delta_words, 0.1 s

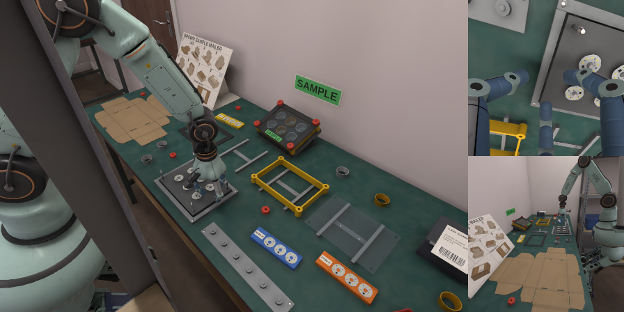R -87 621 558, 3 100 0, -44 1 90, 47, tips 0 -32 146, 27 16 147, -27 16 147. Base. Camera 694, -2 65 76, 100 4 0

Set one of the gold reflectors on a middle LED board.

R right 49 up 7 near 21 tipnear 1 cw 1 tipright 1 open 2t500500501i501500500m499500500
